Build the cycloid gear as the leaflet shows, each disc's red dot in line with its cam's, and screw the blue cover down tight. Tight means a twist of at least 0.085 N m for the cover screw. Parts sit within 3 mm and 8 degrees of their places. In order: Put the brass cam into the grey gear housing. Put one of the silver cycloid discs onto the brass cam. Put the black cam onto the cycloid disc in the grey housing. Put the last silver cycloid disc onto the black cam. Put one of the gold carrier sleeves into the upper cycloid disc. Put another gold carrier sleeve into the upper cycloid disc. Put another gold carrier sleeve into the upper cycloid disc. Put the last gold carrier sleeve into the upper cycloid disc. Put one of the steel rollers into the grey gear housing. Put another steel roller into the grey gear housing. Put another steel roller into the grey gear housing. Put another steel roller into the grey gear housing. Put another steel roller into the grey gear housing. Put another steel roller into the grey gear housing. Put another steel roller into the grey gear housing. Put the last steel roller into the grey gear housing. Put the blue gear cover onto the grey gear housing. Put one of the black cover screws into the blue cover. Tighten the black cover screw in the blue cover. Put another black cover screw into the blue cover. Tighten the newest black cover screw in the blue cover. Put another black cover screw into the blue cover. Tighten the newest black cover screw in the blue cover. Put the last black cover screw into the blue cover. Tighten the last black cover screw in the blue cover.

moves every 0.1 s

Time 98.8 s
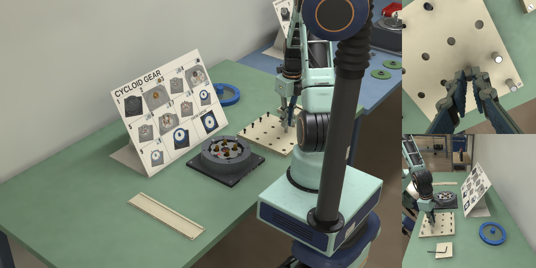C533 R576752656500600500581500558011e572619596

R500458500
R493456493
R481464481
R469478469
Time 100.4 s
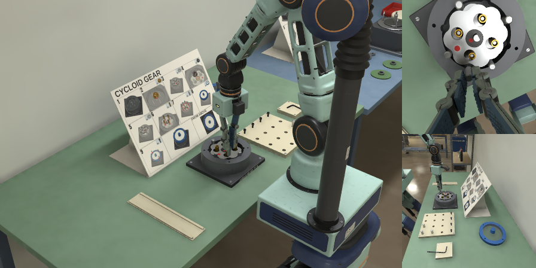C533 R522740601501600500581499558011e557601559

R499508499
hold
hold
hold
R501503500
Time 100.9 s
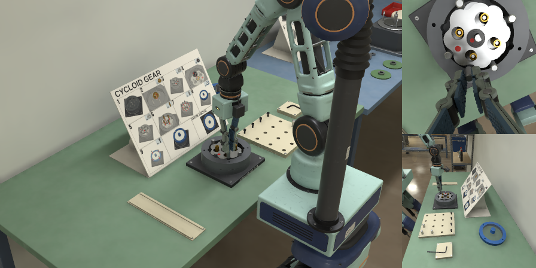C533 R521741601500600500582500558011e556602560

R501507500
R500511500
R500513500
R500513500
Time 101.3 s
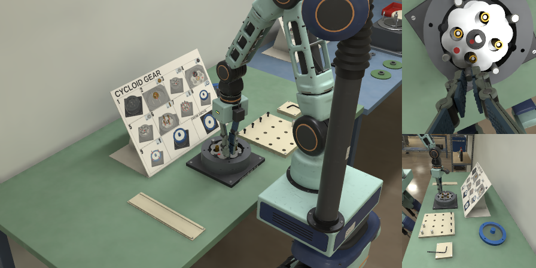C533 R522746601500600500582500558011e554603563

R500510500
R500506500
hold
hold
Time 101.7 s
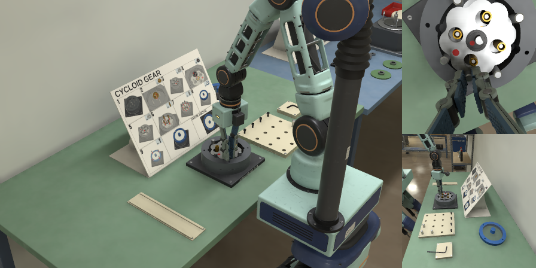C533 R522748601500600500582500558011e552605566

R500500500500500500514
hold
hold
hold
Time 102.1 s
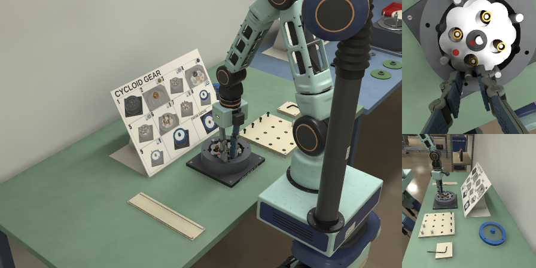C533 R522748601500600500582500558025e552605566

R500498500
R501490500
R503481502
R513477510
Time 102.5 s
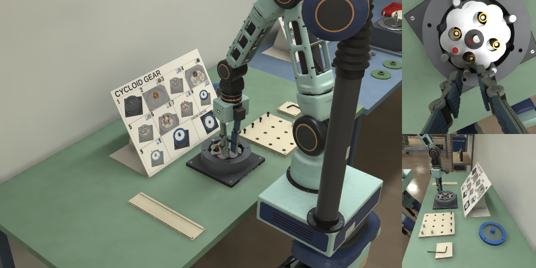C533 R523743601500600500582500558025e555603563

R525479519
R537488528
R545496533
R548500534
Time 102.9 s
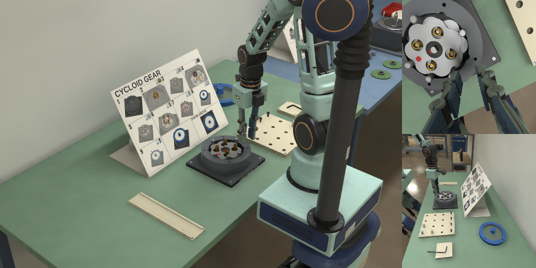C533 R540738614499600500582501558025e562601562

R549500535
R548500535
R549501535e515506520
R549501534
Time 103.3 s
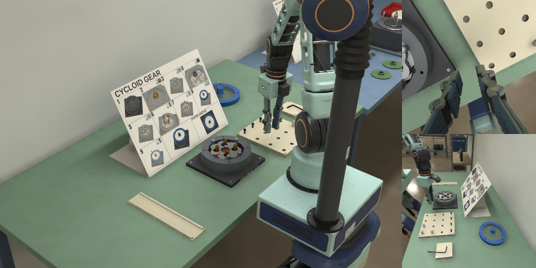C533 R561738628499600499582501558025e568603570

R549500535
R547500535
R546503533
R539513528
